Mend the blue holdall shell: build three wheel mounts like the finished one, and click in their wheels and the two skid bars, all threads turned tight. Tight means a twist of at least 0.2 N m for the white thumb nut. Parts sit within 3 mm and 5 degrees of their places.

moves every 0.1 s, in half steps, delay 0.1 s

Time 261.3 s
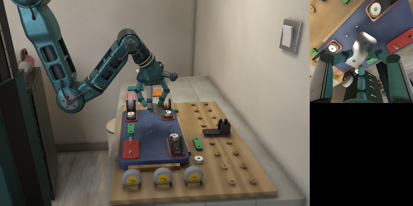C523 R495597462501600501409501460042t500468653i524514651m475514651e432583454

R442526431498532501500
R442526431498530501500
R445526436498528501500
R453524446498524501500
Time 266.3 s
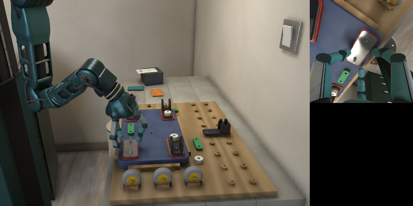C523 R477611433507600501401507490061t500462652i534519652m465520652e403584459

R524462566498430501500
R524474578500414500500
R527484576498406496500
R538490566493404488500
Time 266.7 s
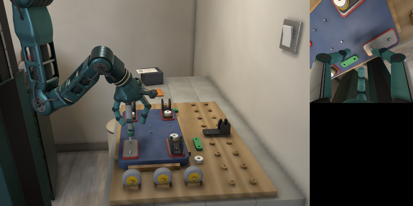C523 R482604447506600502419506441060t500462652i534519652m467519652e411585454

R564488547484406470500
R590482531474410452500
R603478522468416445500
R604476516462420443500
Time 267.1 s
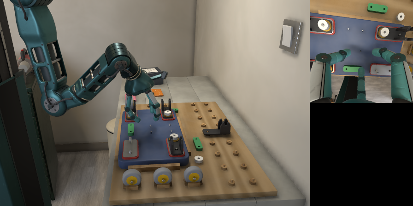C523 R497601456530595498475506403060t500462652i534519652m467519652e421585451

R601474511454422445500
R600474508448424446500
R593478504441426454500
R584484500436430462500
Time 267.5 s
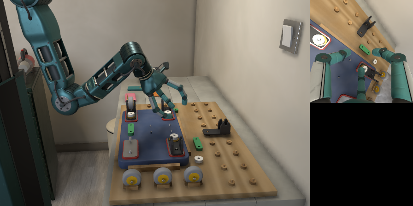C523 R519595459566575496526472408060t500462652i534519652m467519652e429584451

R572492495432434471500
R561500490430436479500
R551506484427440492500
R546510480427442499500
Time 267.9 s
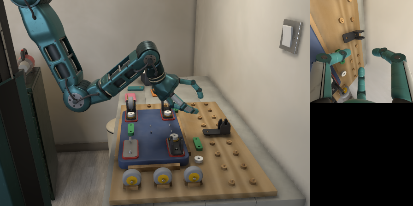C523 R534594457581559499551429452060t500462652i534519652m467519652e439581452

R547506477428442500500
R548504476426442501500
R546502475426442506500
R540504476428440514500
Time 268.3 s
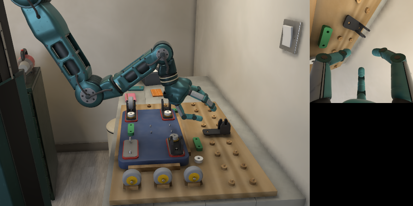C523 R544595452581559501558420518060t500462652i534519652m467519652e448578453

R532508478428436523500
R520512482431434533500
R505518488437432543500
R492522493443428551500
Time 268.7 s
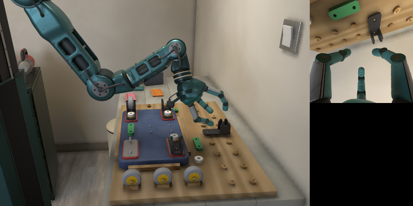C523 R549598448567574504546455576060t500462652i534519652m467519652e457573456

R478524498453426557500
R469522501461426562500
R464518506470424566500
R471514513478420564500
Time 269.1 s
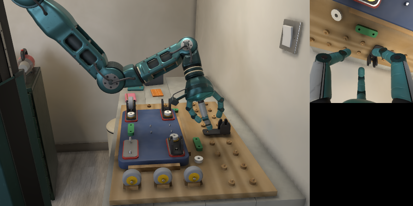C523 R543603448528596502507496600060t500462652i534519652m467519652e465568458

R514508526485414544500
R560504540494408522500
R588500553498404508500
R591502560501406502500
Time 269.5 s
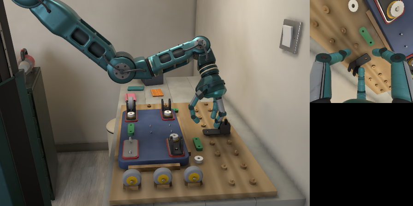C523 R548605454500600499447500585060t500462652i534519652m467519652e473560461

R578510556504422498500
R556518545503442496500
R530524527503466496500
R511522512503486496500
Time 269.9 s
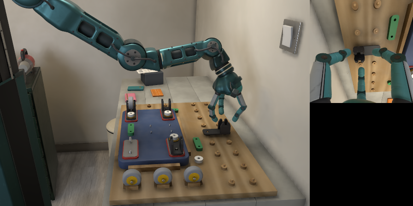C523 R562607465499600499412499547060t500462652i534519652m467519652e481551463

R502514504
R500506500
hold
R500500500500500500500
hold
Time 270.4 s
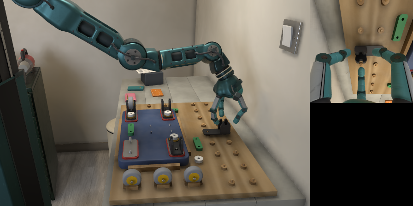C523 R563610465500600500411500545060t500462652i534519652m467519652e482550463

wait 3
R502508499
R504518498
R504524498
R500528500
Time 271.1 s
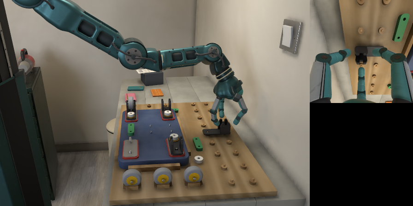C523 R563612465500600500410500545060t500462652i534519652m467519652e482549463

R498524501
R500518500
hold
hold
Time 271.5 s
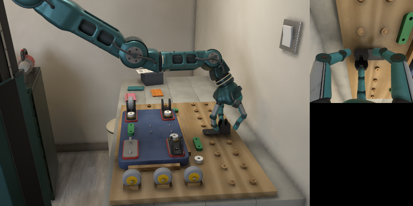C523 R563617465500600500410500545060t500462652i534519652m467519652e483548463

hold
hold
Rt500503500i498499500m502499500
Rt500508500i493496500m507496500
Rt500512500i490494500m510494500
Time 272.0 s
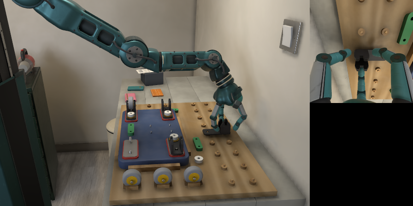C523 R563617465500600500411500545058t500464652i533519652m468519652e483548463

Rt500511500i490494500m510494500
Rt500505500i495497500m505497500
Ri498499499m502499499
R500502500500498500500t500506498i493496497m507496497
Rt500510495i487493494m513493494
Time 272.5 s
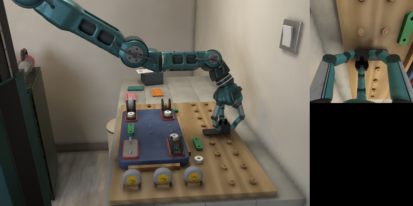C523 R563617465500600500410500545041t500473653i526515653m475514653e483548463

Rt500512495i486492494m514492494
hold
Rt500510496
Rm512493495
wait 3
R500498500
hold
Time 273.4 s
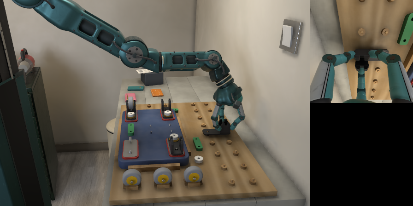C523 R563617465500600500410500544038t500474652i525514652m477513652e483548463

hold
hold
R500496500
R500486500e500484500
R500472500e500468500
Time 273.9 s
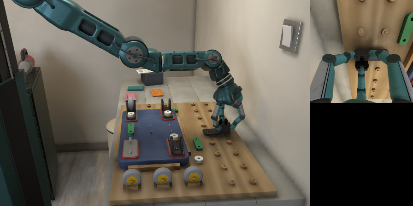C523 R563616465500600500410500544038t500474652i525514652m477513652e483548463

R500458500e500458500
R498448501e497462499
R500448500e497462499
R500456500e498462501
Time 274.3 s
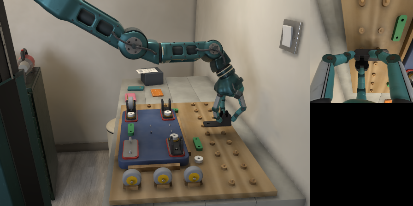C523 R563607465500600500410500544038t500474652i525514652m477513652e483541463

R500462500e500460500
R500460500e500460500
R500460500e500460500
R500460500i487491494e500460500
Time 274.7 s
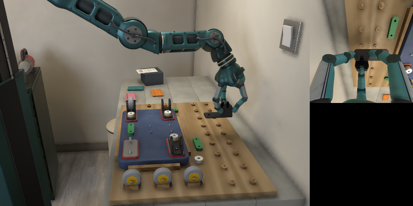C523 R563598465500600500410500544038t500474652i525514652m477513652e483533463

R500462500i487491494e500460500
R500462500i487491494e500460500
R500460500i487491495e498460501
R500460500i487491495e498460501
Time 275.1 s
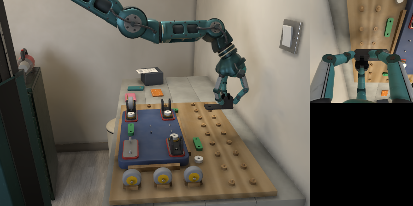C523 R563590465500600500410500544038t500474652i525514652m477513652e483525463

R500464500i487491495e500460500
R497474499i487491494e500458500
Ri487491494
R500498500i487491494m512494495
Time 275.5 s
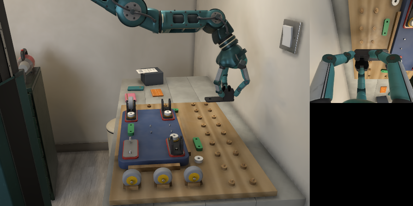C523 R563584465500600500410500544038t500474652i525514652m477513652e483516463

Ri487491494
Ri487491494
Ri487491495
R498498496500502500500i488491495
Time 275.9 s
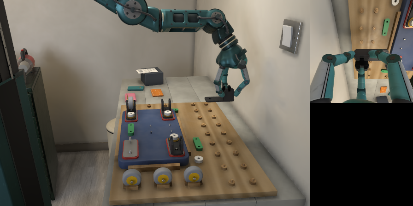C523 R563584465500600500410500544038t500474652i525514652m477513652e483515463

R484500488500510500500i488491494
R468506474500522500500i487490494
R439516451500538500500i487490494
R416520434500554500500i488490495
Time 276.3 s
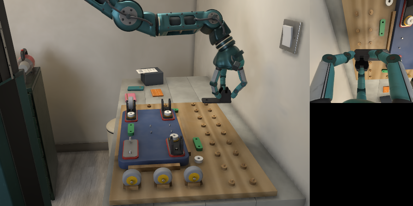C523 R559585462500600500415500553038t500474652i525514652m477513652e480520462

R395524423500564500500i488490495
R387524422498568501500i488490495
R382526425499570503500i488490494
R380524429499570503500i488490494
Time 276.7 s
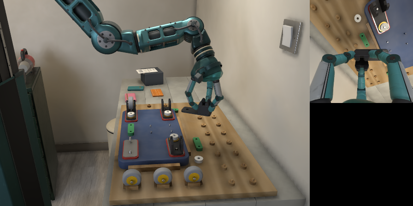C523 R538590446501600500448501585038t500474652i525514652m477513652e464535457

R376526435499570503500i488490494
R376526439499570503500i488490494
R375524445499570503500i488490495
R375524449501568502500i488490495
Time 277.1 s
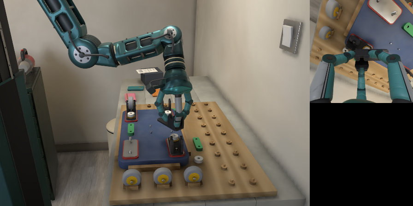C523 R512595432501600500495500600038t500474652i525514652m477513652e448545453

R384528458499564503500i488490495
R400532466499558503500i488490494
R429528477499542503500i488490494
R458520489501524502500i488490494
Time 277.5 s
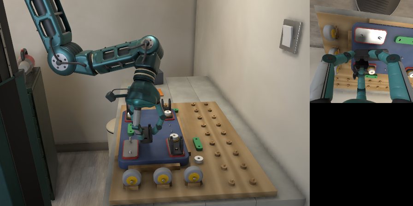C523 R490601424501600500538500592038t500474652i525514652m477513652e433550450

R484510495501510502500i488490494
Ri488490494
Ri488490494
R500500500498500501500i488490494
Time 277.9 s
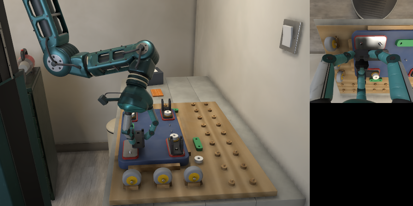C523 R486603423500600500545500589038t500474652i525514652m477513652e429551450

Ri488490495
Ri488490495
Rt500511496i488489495
Ri488489494
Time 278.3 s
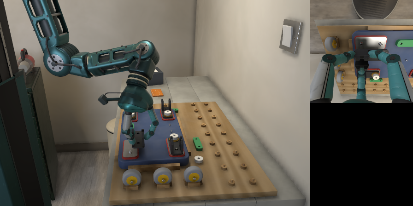C523 R486603423500600499545501589038t500474652i525514652m477513652e429551450

R498500501i488489494
R482502501i488489494
R467506497i488489494
R466506496i488489494m511494496
R476504497503500501500i488489494
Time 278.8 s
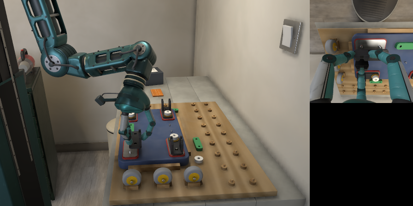C523 R483603423500600499545501589038t500474652i525514652m477513652e426551451

R488506499i488489494
R497510499i488489494
R500516500i488489494
R500520500i488489494
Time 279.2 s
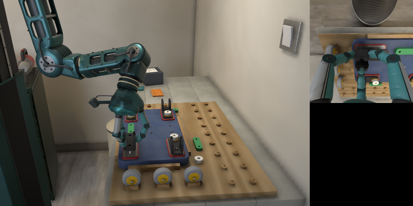C523 R480605422500600501545500589038t500474652i525514652m477513652e423552451

R500522500i488489494
R500520500i488489494
R500514500i488489494
R500508500i488489494
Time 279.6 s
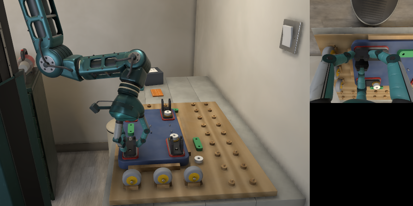C523 R480609422499600501545500589038t500474652i525514652m477513652e423552451

R500504500i488489494
Ri488489494
Ri488489494
Ri488489494
Rt500508497i491491496m508496497
Rt500503499i497497499m503498499
Rt500499500i501500500m499500500
Rt500499500m499501500
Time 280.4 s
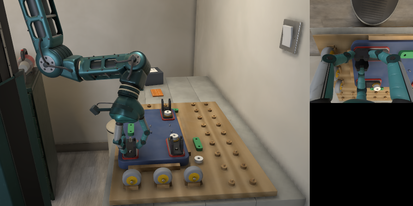C523 R480610422500600500545500589040t500473652i526515652m476514652e423552451

Rt500498500i501501500m498501500
Rt500498500i502501500m498501500
Rt500496500i503502500m497502500
hold
Rt500497500i501501500m498501500
Rm498501500
Rt500499500
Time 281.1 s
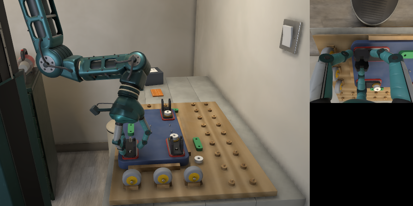C523 R480610422499600501545500589050t500467652i529517652m472516652e423552451

R501496502t500499500
R501492502
R500482500
R501470502499498498500
R510456515499496494500
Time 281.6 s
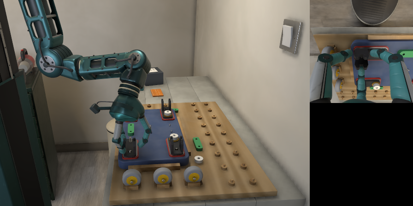C523 R480608422500600501545500589051t500466652i529517652m471517652e423552451

R523448535498492488500
R545454571498486476500
R561468605500480466500
R555482632505476468500
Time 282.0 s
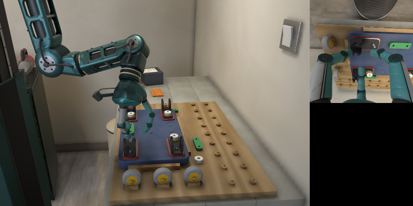C523 R485599430510600499539497592051t500466652i529517652m471517652e422552452

R539490645509474475500
R525494652513474482500
R516498655513474486500
R507500655513474491500
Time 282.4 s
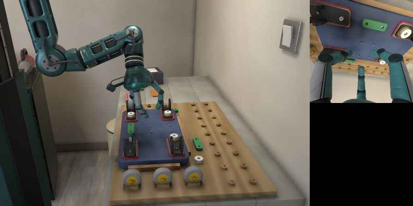C523 R494596459528596507521487597051t500466652i529517652m471517652e420552455

R500502655513474495500
R492502654512474498500
R486504655512474501500
R479512655508474502500
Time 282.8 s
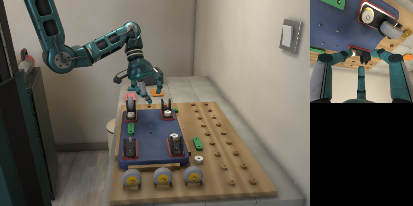C523 R494596491530593519502479598051t500466652i529517652m471517652e424551461

R472522647503474505500
R464542626495474512500
R452560601484474517500
R437566559470478528500
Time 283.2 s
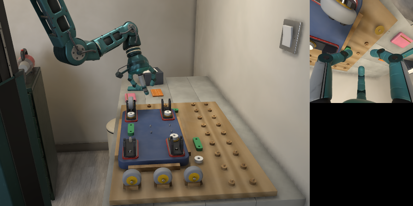C523 R488600521522594525485478596051t500466652i529517652m471517652e431548474

R430560522458480532500
R449544507468486524500
R474526507483492514500
R491512505
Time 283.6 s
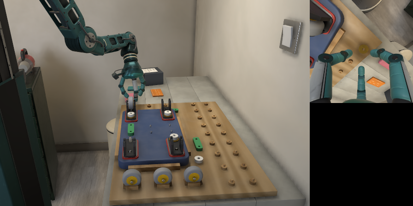C523 R475613529502600503474498597051t500466652i529517652m471517652e435541489

hold
hold
hold
hold
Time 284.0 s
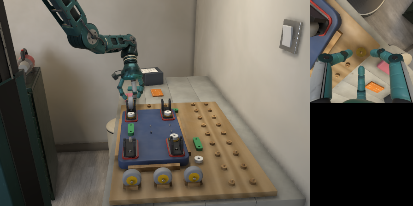C523 R474615529500600501473499596051t500466652i529517652m471517652e436540491

Rt500502500i498499500m502499500
Rt500505500i496498500m504498500
hold
Rt500505500i496498500m504498500
Rt500504500i496498500m504498500
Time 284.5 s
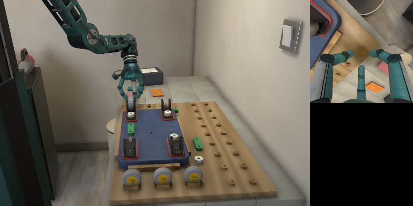C523 R474615529500600501473499596044t500470652i526515652m474515652e436540491

Rt500501500i499500500m501500500
Rt500507498i491495497m509495497
Rt500501500i499499500m502499500
Rt500505499i494496498m507496498
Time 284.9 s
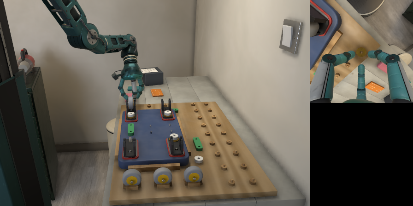C523 R474615529500600501473499596035t500474652i523513652m477513652e436540491

Rt500498501i502501501m498501501
R500502500i502501501m498501501
R499508498499498498500
R497516499m498501501
R497524499
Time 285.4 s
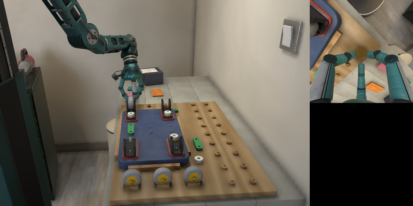C523 R474615529500600500473500596032t500475652i521512652m479512652e436540491

R500528500
R500524500
R500516500
R500508500
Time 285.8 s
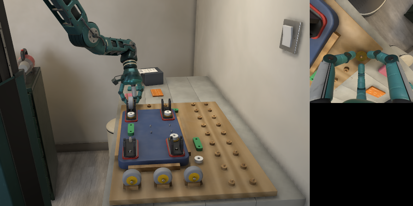C523 R474620529500600500472500596033t500475652i522512652m478512652e437538493

hold
hold
Rt500502500i499499500m502499500
Rt500504500i497498500m504498500
Rt500504500m504497500
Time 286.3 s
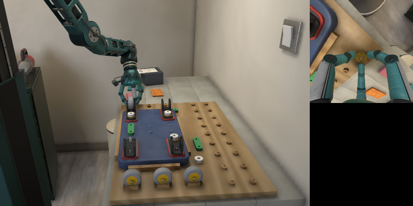C523 R474621529500600500472500596032t500476652i521512652m479512652e437538494

Rt500504500i497498500m504497500
Rt500504500i497498500m504497500
Rt500504500i497498500m505497500
Rt500505500i496498500m501500500
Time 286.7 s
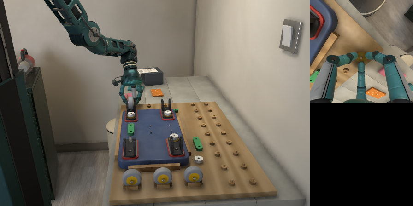C523 R474621529500600500472500596022t500481652i517510652m484510653e437538494

R499500498498500501500t500505500i496498500
Rt500505500i496498500
Rt500502500i501500500
Rt500503499i496498498m505497498
Rt500505497i493496496m508495496
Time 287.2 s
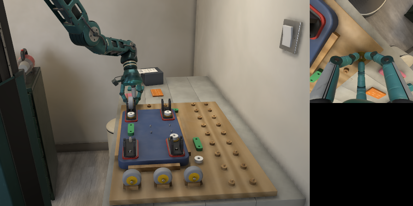C523 R474621529500600499472501596017t500486653i516509653m484509653e438538494

hold
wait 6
R500500500
R500498500
R500494500t500504498i494496497m507496497
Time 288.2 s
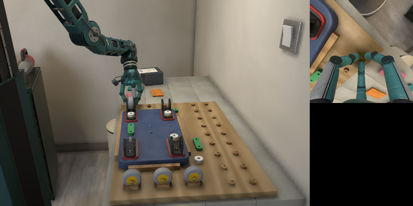C523 R474621529500600500472500596017t500486652i516509652m485509652e438538494

R500490500t500503499i495497498m506497498
R500488500
R500486500
R501484497t500503498
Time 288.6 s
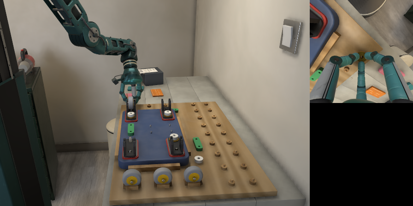C523 R474619529500600500472500596017t500486652i516509653m485509653e437538493

R502480495502500499500
R511472499509496495500
R523462501515494490500
R531448495519490485500
